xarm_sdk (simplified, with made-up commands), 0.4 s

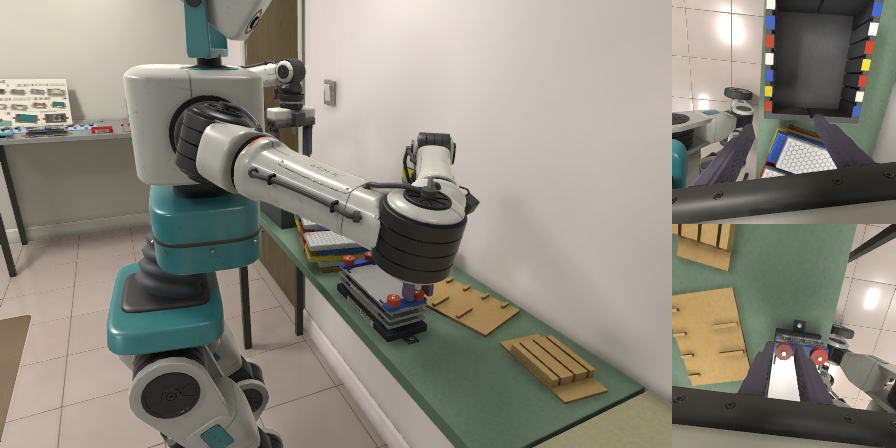R 393 -240 84, 0 0 -100, -99 -12 0, 32. L 301 335 176, 0 0 -100, 94 35 0, 91. Base. Camera 2 -863 500, 32 87 -37, 94 -33 2
right.set_servo_cartesian([392.7, -239.8, 84.2, -180.0, 0.1, -83.2])
right.set_gripper_position(211)
left.set_servo_cartesian([300.5, 335.1, 176.5, 180.0, -0.2, 110.6])
left.set_gripper_position(603)
base.move(0.0, 0.0, 0.0)

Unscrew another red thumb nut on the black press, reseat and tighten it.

right.set_servo_cartesian([391.4, -237.6, 101.6, -180.0, 0.1, -42.5])
